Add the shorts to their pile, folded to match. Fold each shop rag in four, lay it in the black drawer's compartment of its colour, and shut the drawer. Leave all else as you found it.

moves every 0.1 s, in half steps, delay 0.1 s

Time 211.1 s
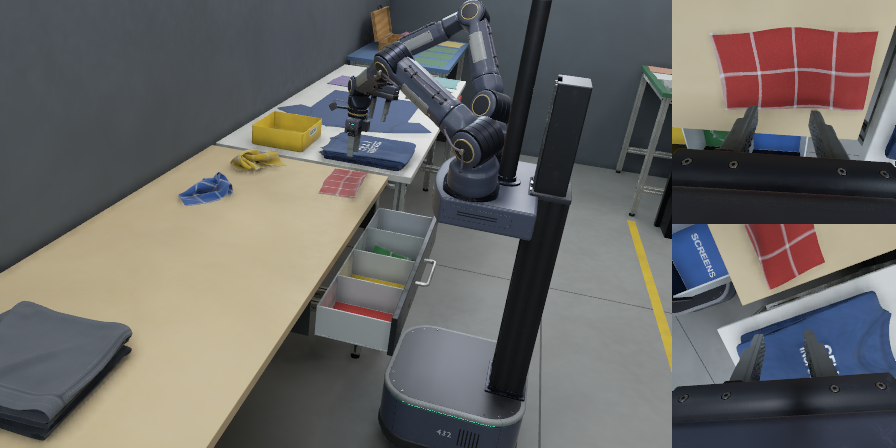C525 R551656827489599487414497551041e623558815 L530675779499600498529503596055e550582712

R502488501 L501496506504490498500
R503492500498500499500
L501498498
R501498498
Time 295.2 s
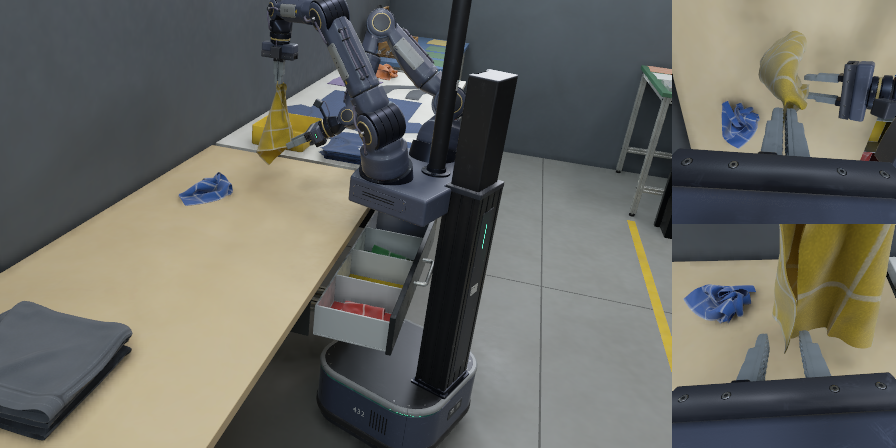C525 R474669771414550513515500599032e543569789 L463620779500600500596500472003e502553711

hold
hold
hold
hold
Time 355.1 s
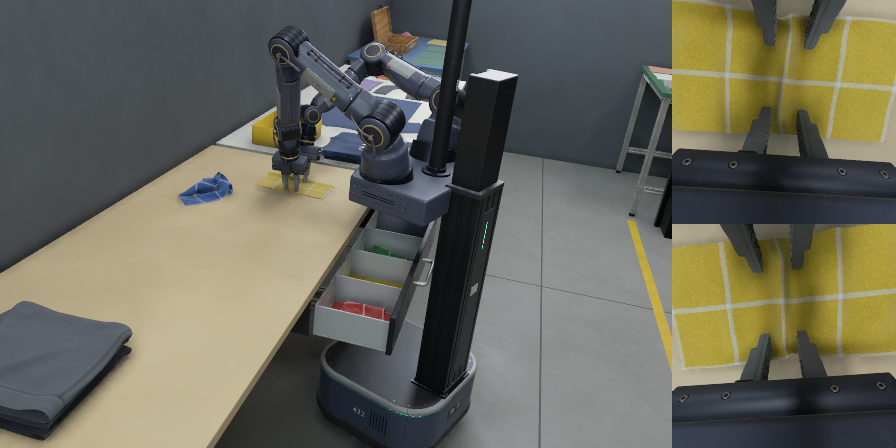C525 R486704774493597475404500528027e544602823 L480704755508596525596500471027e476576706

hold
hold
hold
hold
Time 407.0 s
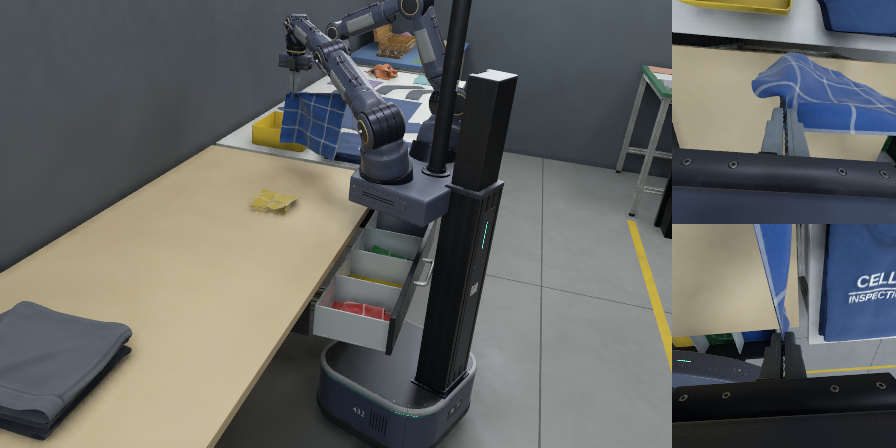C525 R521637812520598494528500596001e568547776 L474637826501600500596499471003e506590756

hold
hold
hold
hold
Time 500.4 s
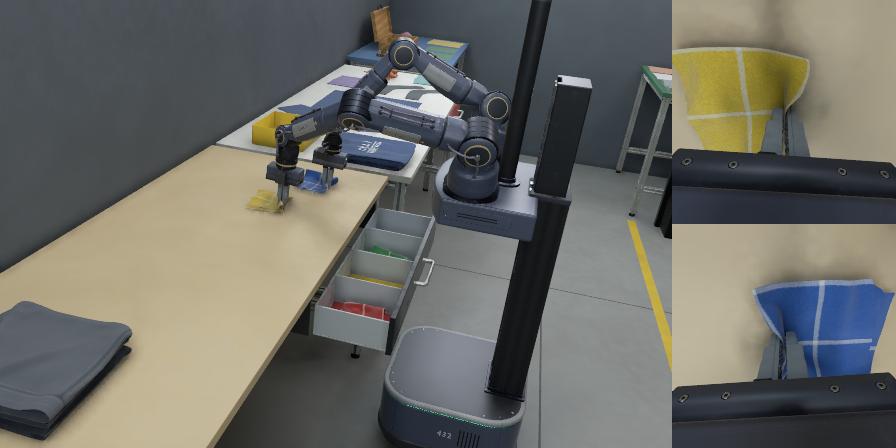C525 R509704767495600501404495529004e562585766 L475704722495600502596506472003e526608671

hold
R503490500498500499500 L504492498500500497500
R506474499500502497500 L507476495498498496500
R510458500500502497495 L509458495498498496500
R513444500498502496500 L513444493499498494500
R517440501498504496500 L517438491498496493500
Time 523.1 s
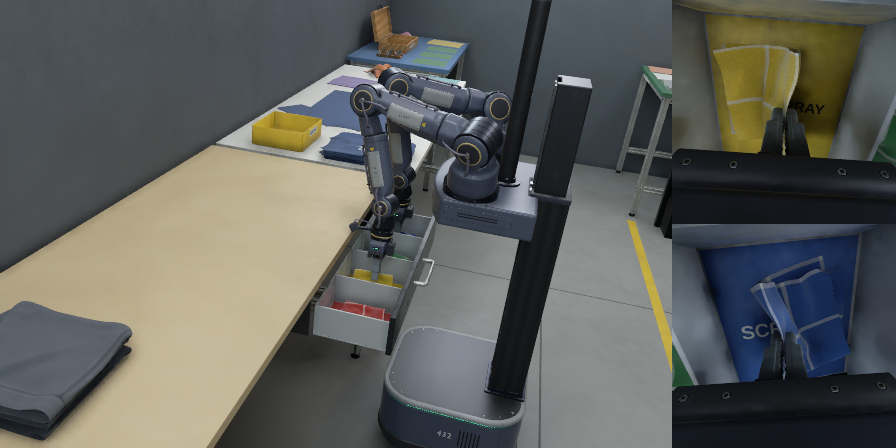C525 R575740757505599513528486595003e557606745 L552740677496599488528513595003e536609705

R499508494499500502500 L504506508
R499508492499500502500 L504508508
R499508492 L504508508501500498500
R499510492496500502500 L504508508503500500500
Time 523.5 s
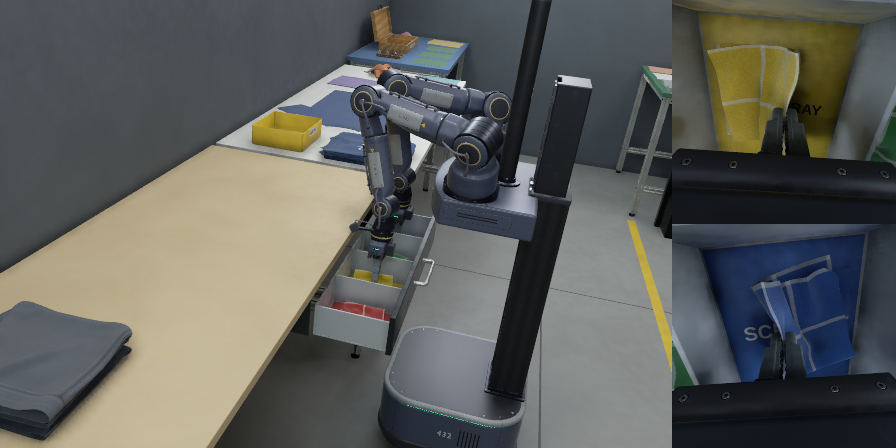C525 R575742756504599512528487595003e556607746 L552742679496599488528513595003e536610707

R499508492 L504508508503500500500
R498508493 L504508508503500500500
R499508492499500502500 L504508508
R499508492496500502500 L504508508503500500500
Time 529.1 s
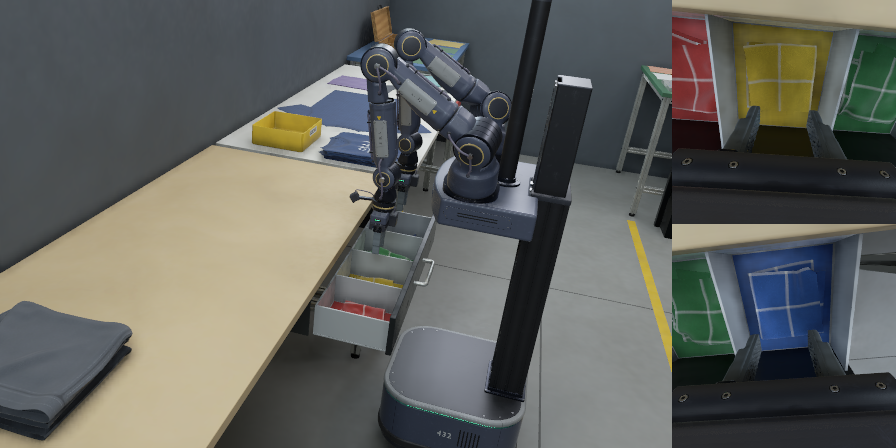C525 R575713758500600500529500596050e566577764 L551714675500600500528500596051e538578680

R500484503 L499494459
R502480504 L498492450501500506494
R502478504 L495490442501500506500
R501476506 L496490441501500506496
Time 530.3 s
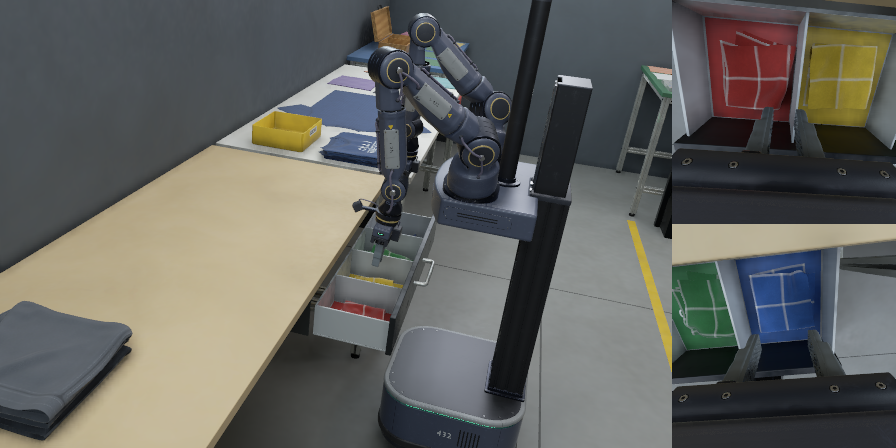C525 R575702761500600500529500596050e576565761 L548709643490599503529500596023e543573643

R501478506 L505492445502500507500
R501476506 L514496450501500508495
R502478507 L528500458501500511500
R501478508 L541502464503500512496e518514455
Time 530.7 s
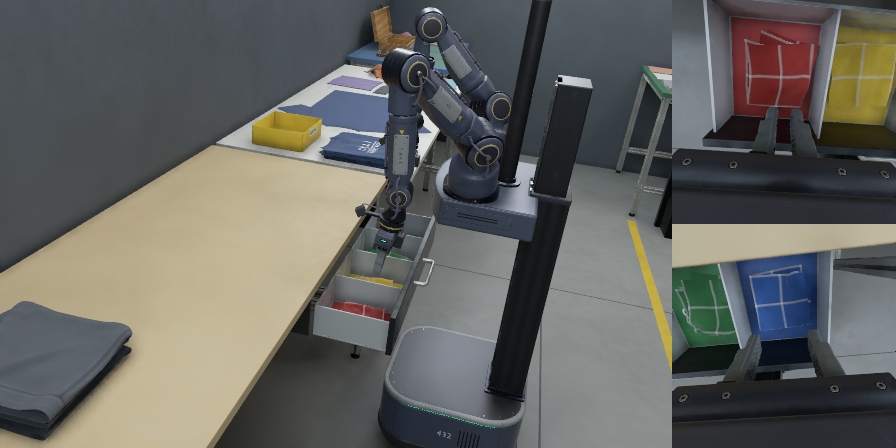C525 R575697762500600500529500596050e580560759 L548708632486599504529500596014e551572629

R501478508 L550502468504500514500e520518452
R502476507 L552504470504500514500
R502476507 L549504470504500514500
R501476506e522484482 L549506470504500514491
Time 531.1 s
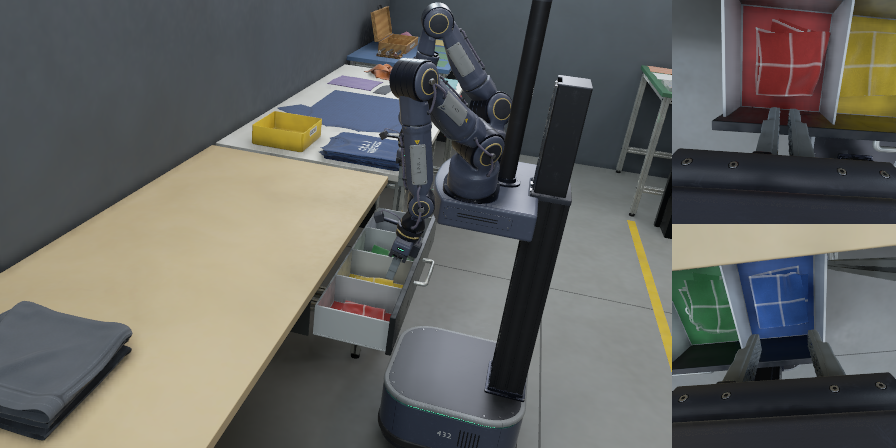C525 R574692764500600500529500596050e585556758 L557709625477597507529500596009e555575619

R499478507 L548508472503500512500
R499478507 L545514475503500510500
R501478508 L540528481502500507500
R502478507 L533542488
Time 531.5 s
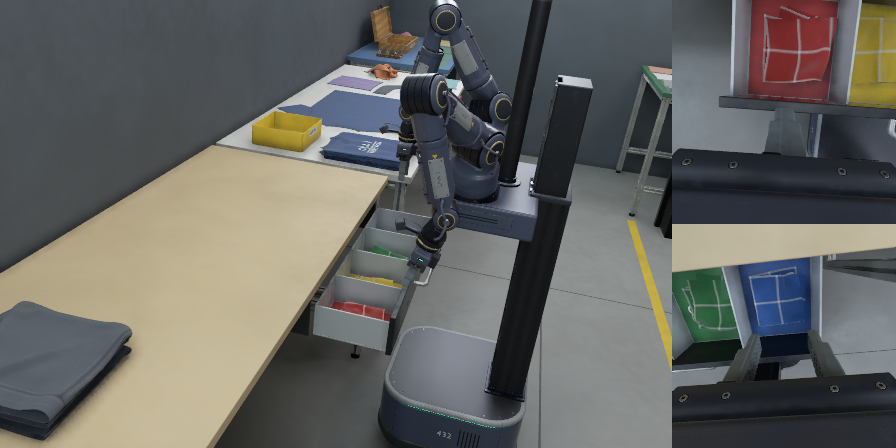C525 R574688765500600500529500596050e589553755 L566711619469595509529500596000e560581609

R502478507 L521552493
R499478507 L510552497
R499478507 L502552501
R502480507 L498548503
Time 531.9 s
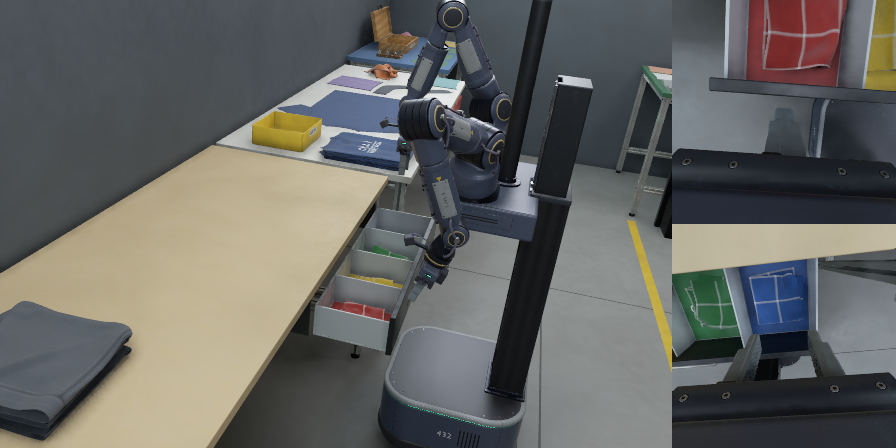C525 R574683766500600500529500596050e594550754 L571721617467594510529500596000e559594602

R502484507 L495538503
R502490504 L495528503
R502494504
L502504501
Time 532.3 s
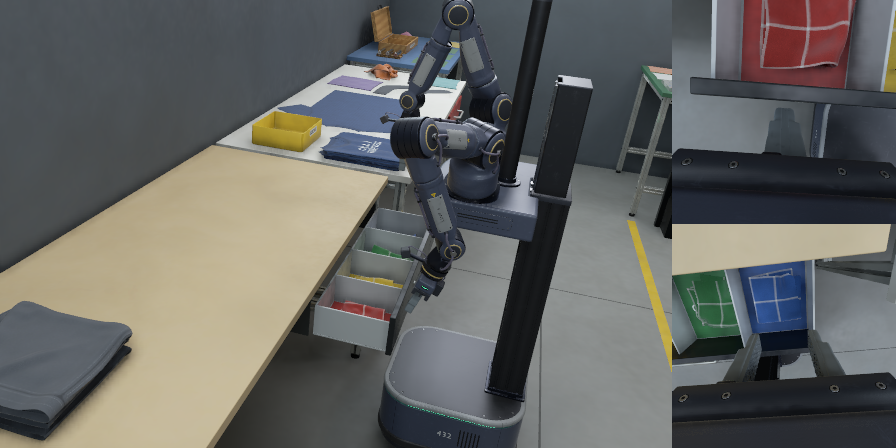C525 R574680767500600500529500596050e598548753 L570729617467594510529500596000e556604601

hold
R503500500
hold
hold
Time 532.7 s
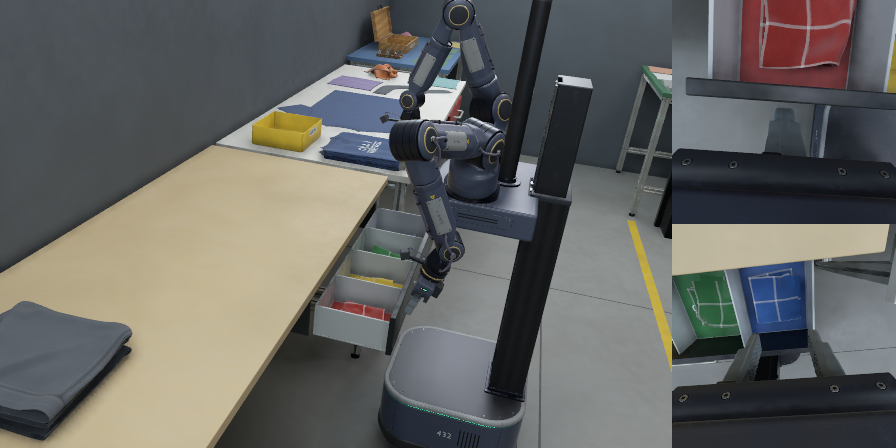C525 R574680767500600500529500596050e598548753 L570730617467594510529500596000e556605601

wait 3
L496498502
L492498504
L489498504500500503500
L491498505
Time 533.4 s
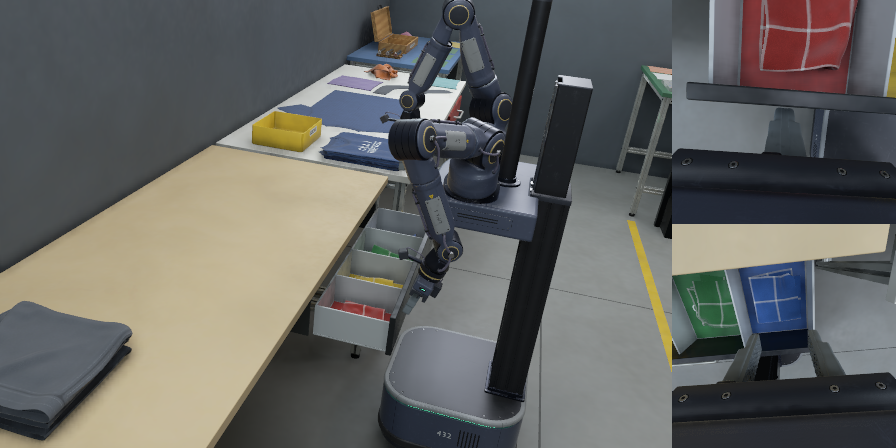C525 R574680767500600500529500596050e598548753 L568730618467594510529500596000e556604601

L492498504500498503500
L487498507
L481498508501500506500
L475498509501502508500
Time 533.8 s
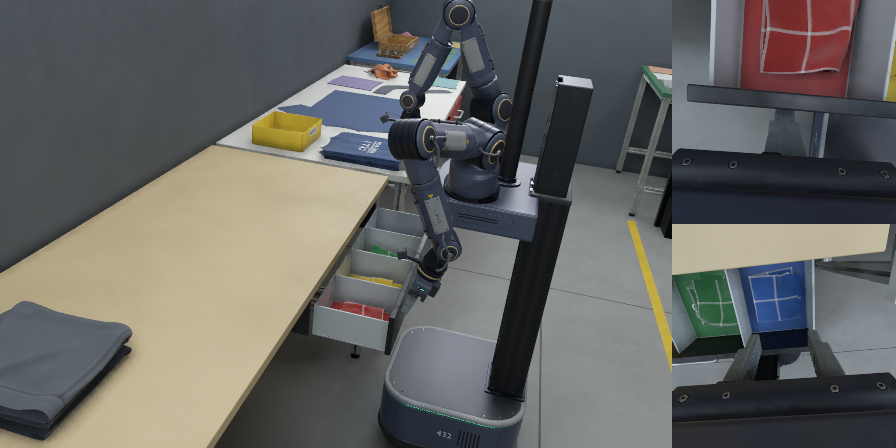C525 R574680767500600500529500596050e598548753 L567730618466594510528500596000e555604601

R503500502 L471498510503502510500
L464496513504500511500
L462496513503500512500
L460496515504500514500
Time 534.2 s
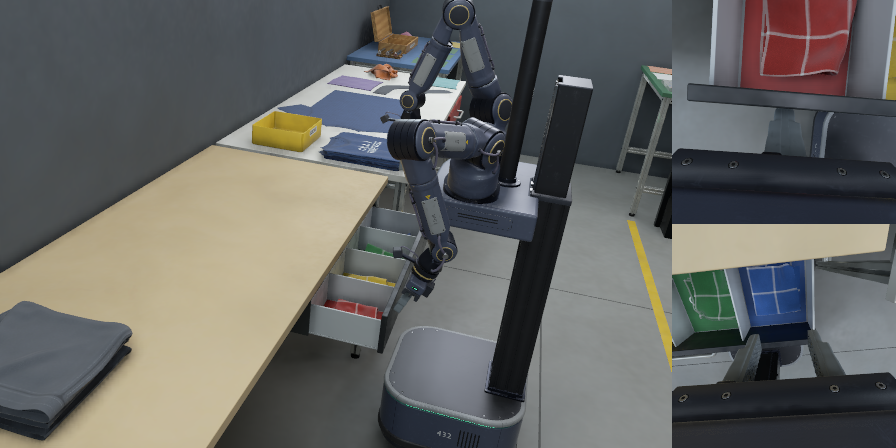C525 R574680767500600500529500596050e598548753 L562730619462592511528500596000e555605602

L460498515504500514500
L462496513504500514500
L462496513504500514500
L460496515503502515500
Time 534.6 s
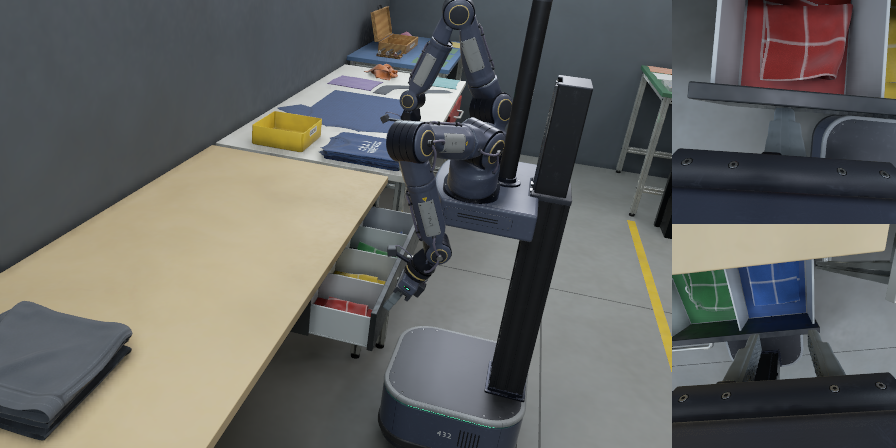C525 R574680767500600500529500596050e598548753 L555730621455588513528500596000e555606602

L460496515503502515500
L460496515503500512500
L460496515503500512500
L460496515503500512500
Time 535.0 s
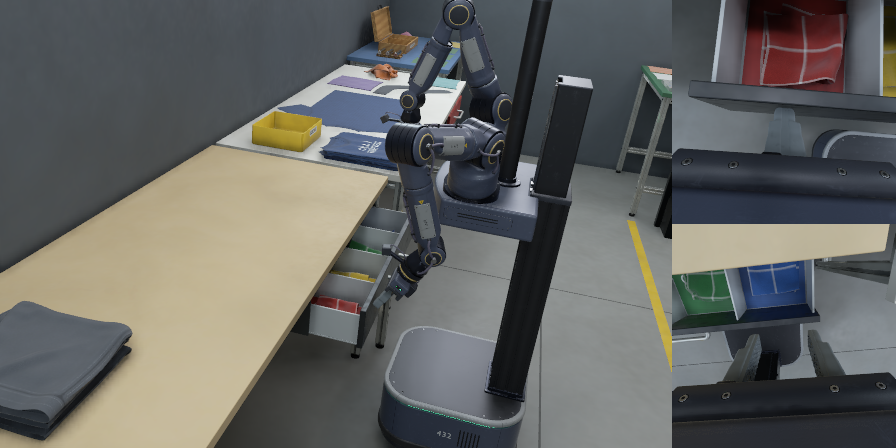C525 R574680767500600500529500596050e598548753 L547730624447584515528500596000e554608602

L460496515504500511500
L460496515504500511500
L460496515503502510500
L460496515503502510500
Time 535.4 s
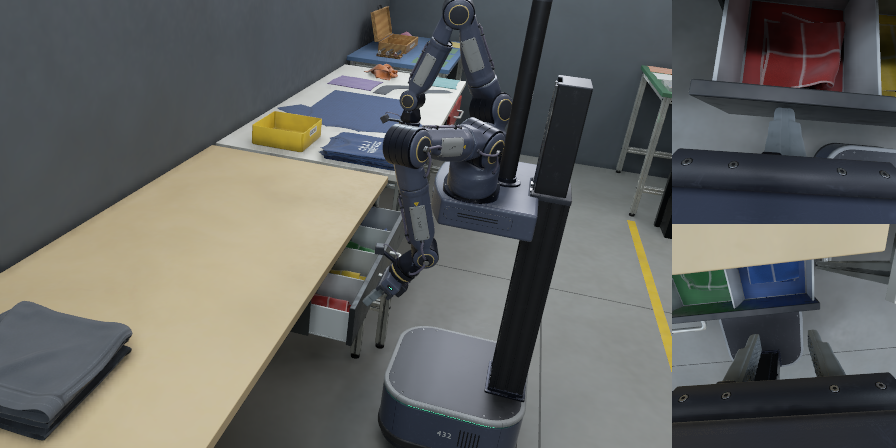C525 R574680767500600500529500596050e598548753 L541730626443581516528500596000e553609602

L460496515503500510500
L463496514504500511500
L463496514504500511500
L460496515503500510500
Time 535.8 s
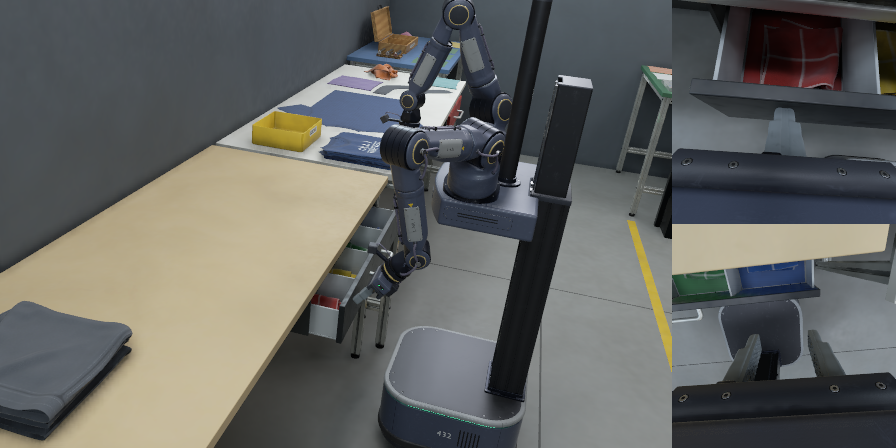C525 R574680767500600500529500596050e598548753 L533730628439577518528500596000e552610603

L460496515503500510500
L460494515503502510500
L464494513503502510500
L466494514503500510500
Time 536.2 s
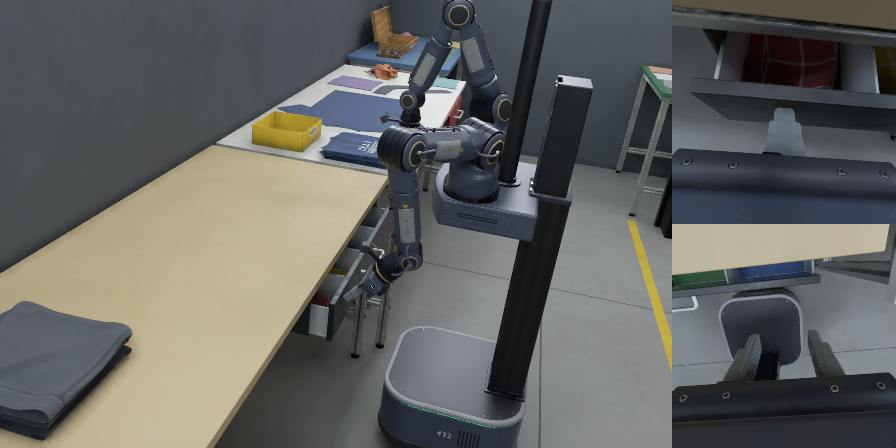C525 R574680767500600500529500596050e598548753 L527730630435574519528500596000e551611604

L473496512502500507500
L479496511502500507500
L487496507
hold
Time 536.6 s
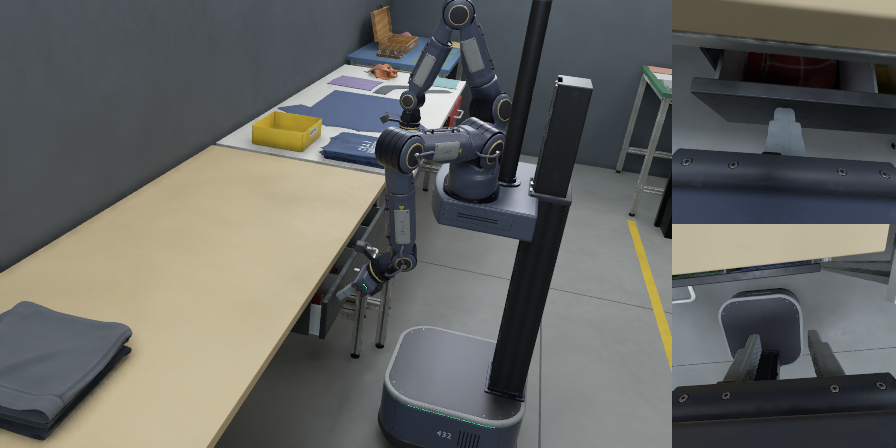C525 R574680767500600500529500596050e598548753 L523730631433571519528500596000e550613605

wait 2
L492496507
L489496507
L487496507500502503500
L487496507
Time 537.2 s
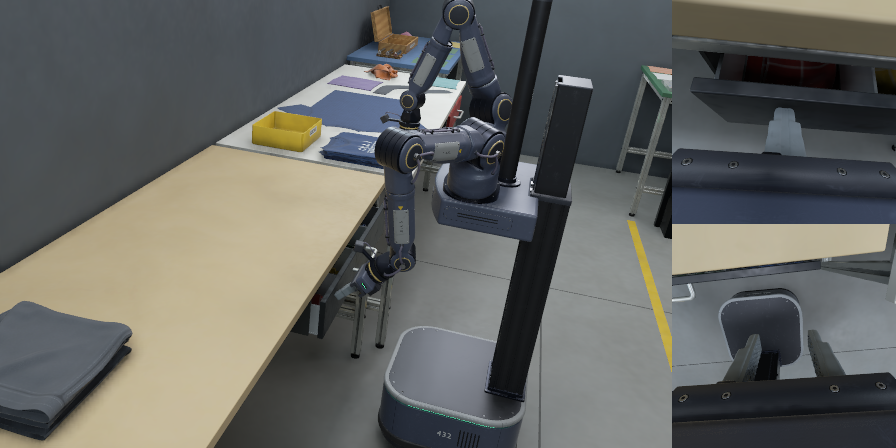C525 R574680767500600500529500596050e598548753 L522730631433571519528500596000e549612605

L487496507
L487496507
L487496507
L487496507
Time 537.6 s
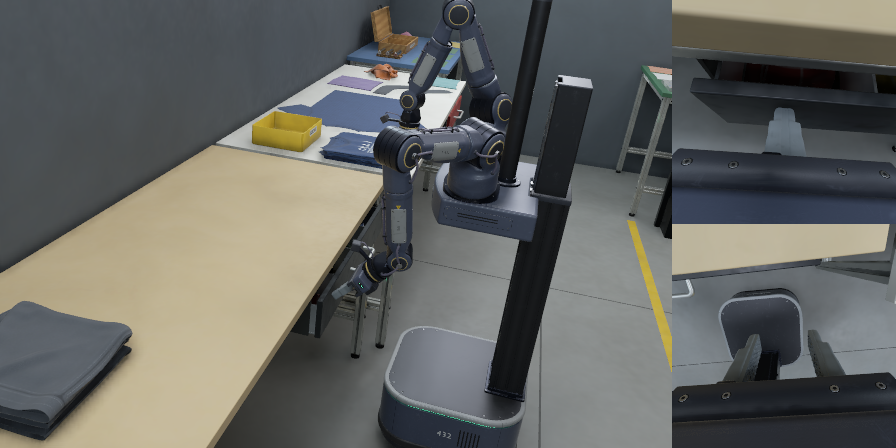C525 R574680767500600500529500596050e598548753 L519730632432571520528500596000e548612606

L489496507
L489496507
L491496505
L492498504
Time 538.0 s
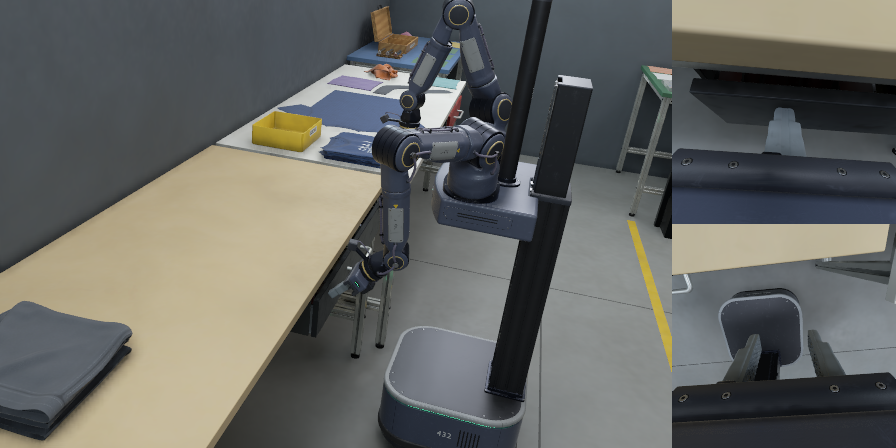C525 R574680767500600500529500596050e598548753 L517730633432571520528500596000e548612607

L495498503
L492498504
L489498504
L488498506
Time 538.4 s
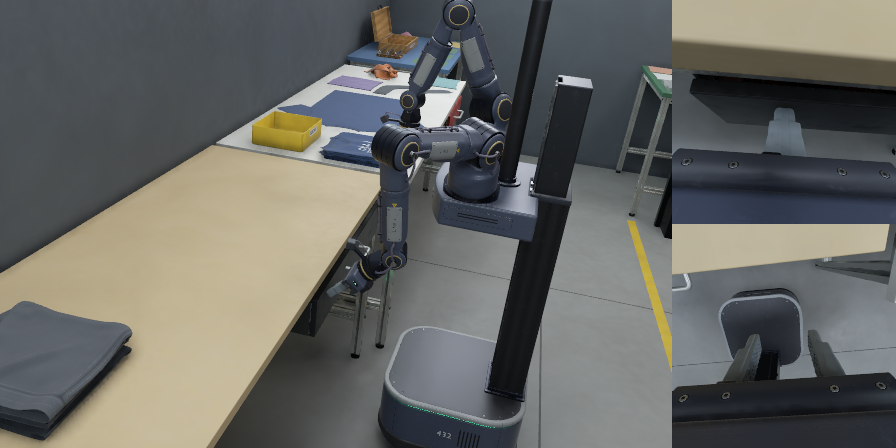C525 R574680767500600500529500596050e598548753 L516730633432571520528500596000e547612607

L483498505500502503500
L502498501500500500500
L502498501500500503500
hold
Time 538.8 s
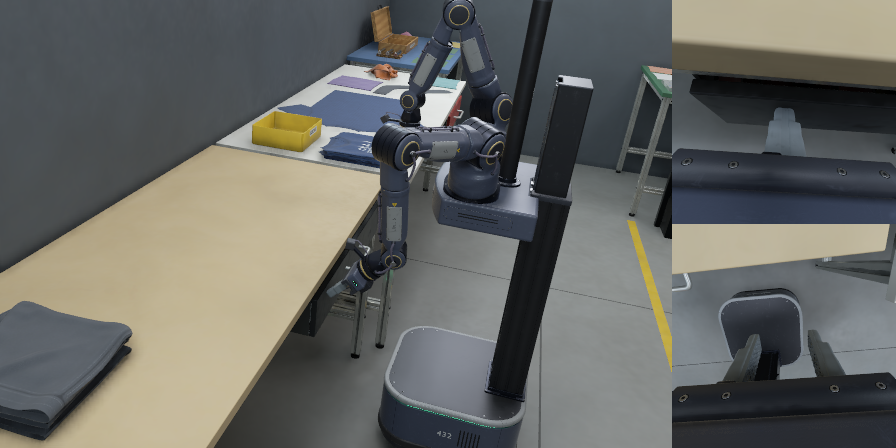C525 R574680767500600500529500596050e598548753 L516730633433571520528500596000e547611608

hold
hold
hold
L508492499500500500510
L519484495498500499511
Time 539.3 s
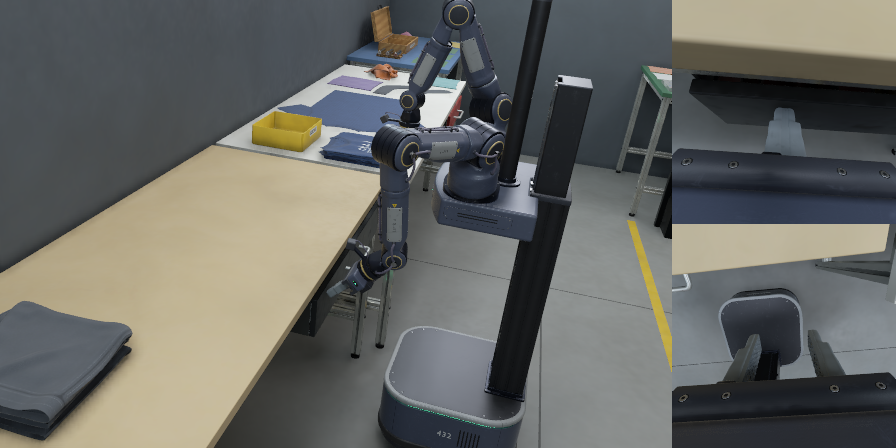C525 R574680767500600500529500596050e598548753 L516730633432571520529500596000e547612607

L531476489497500498500
L537472489498500496518
L537468489499500494500
L537464489499500494507
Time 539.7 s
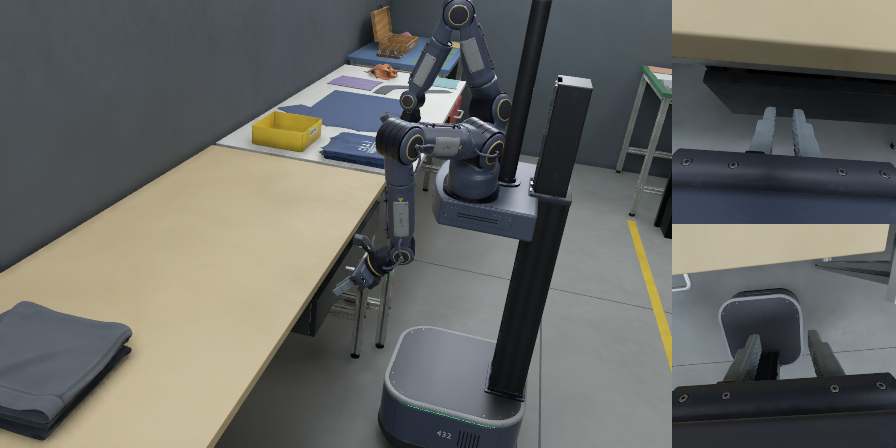C525 R574680767500600500529500596050e598548753 L523724631434573520529500596018e550605606

L533460490498500493500
L527458491497500490507
L521452493496500489500
L517450495496500486506
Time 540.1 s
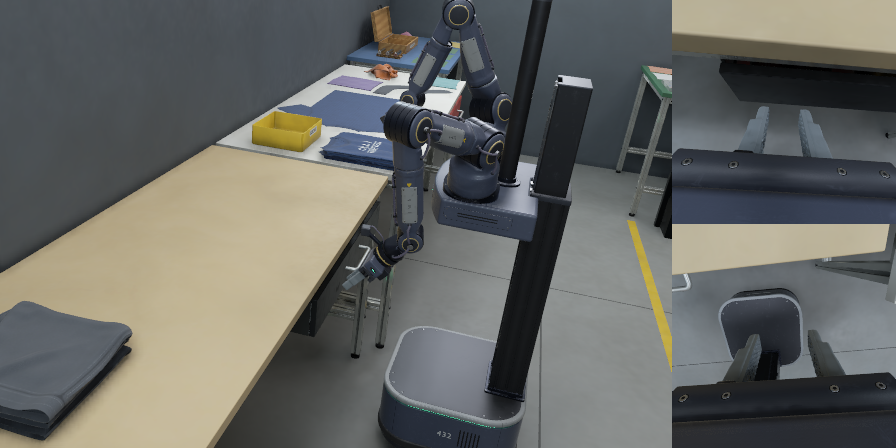C525 R574680767500600500529500596050e598548753 L529716628439577518528500596032e554594607

L515448497496502486500
L515450497496502486507
L515448497496500486500
L514450496497500488507
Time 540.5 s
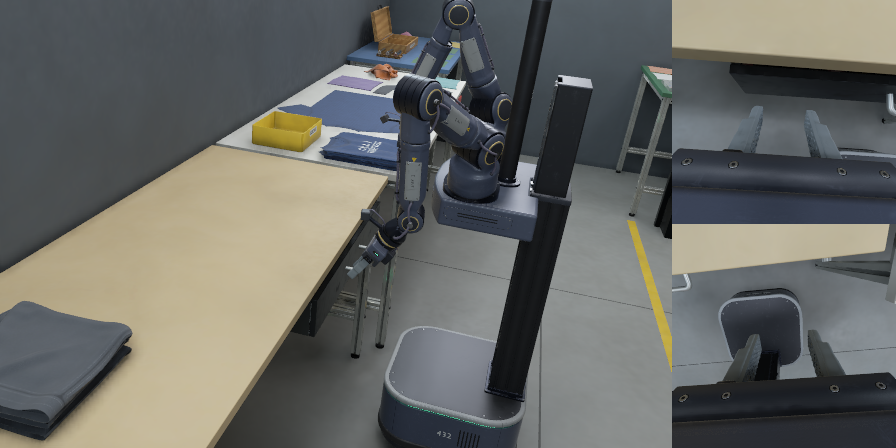C525 R574680767500600500529500596050e598548753 L531707628446583516529500596045e557582611

L514448496497500488500
L514448496497500488505
L515452497496500489500
L512458497496500489503
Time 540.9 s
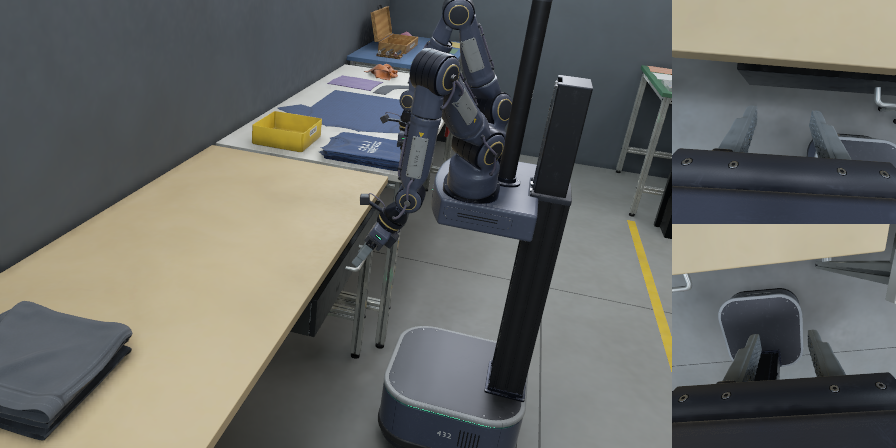C525 R574680767500600500529500596050e598548753 L534696627454588514529500596057e565568616

L510464497497500490500
L508472499498500493500
hold
hold
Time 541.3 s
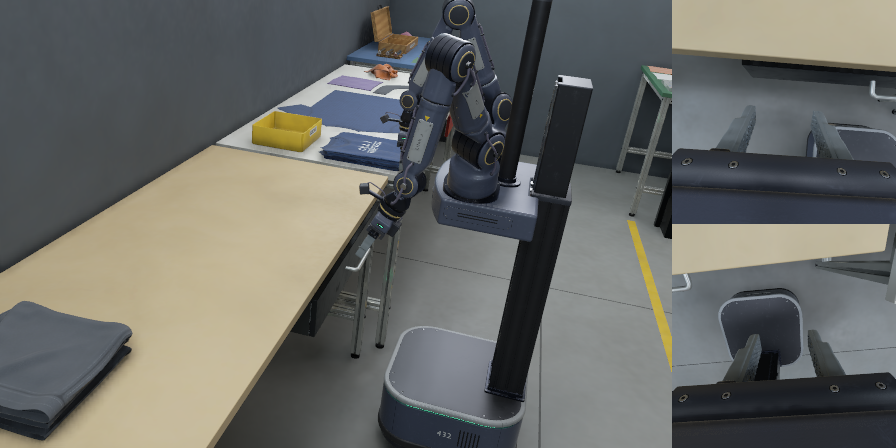C525 R574680767500600500529500596050e598548753 L536690626459590512529500596060e573560619

L502498501
hold
hold
hold
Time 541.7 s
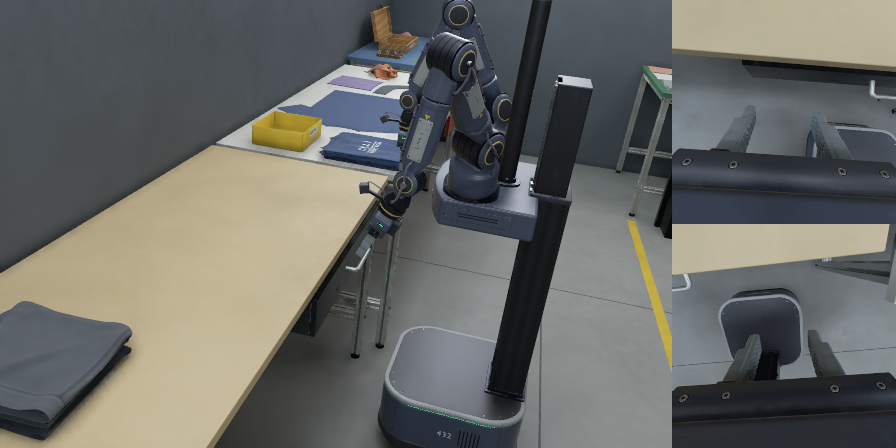C525 R574680767500600500529500596050e598548753 L535690626459590512529500596060e574560619

hold
hold
hold
hold
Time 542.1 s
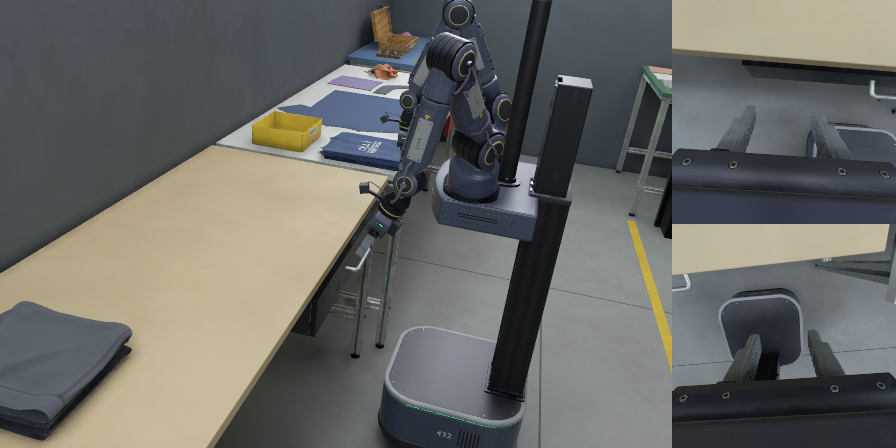C525 R574680767500600500529500596050e598548753 L535690626459590512529500596060e574560619

hold
hold
